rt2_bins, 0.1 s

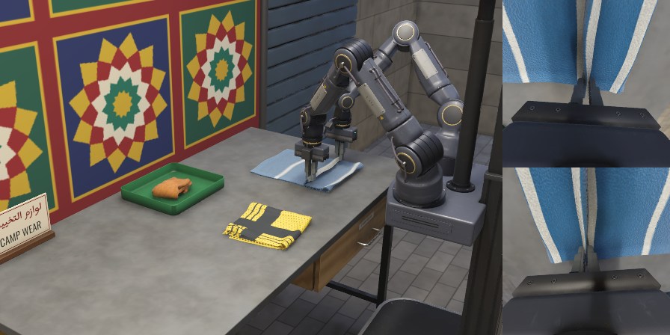R 446 -119 837, 0 0 -100, 100 -4 0, 5. L 454 105 836, -1 0 -100, -100 4 1, 10. Base. Camera -413 1913 1714, 48 -78 -39, -85 -53 1

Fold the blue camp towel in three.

0 129 128 128 128 128 128 214 129 128 128 128 128 128 215 128 128 128
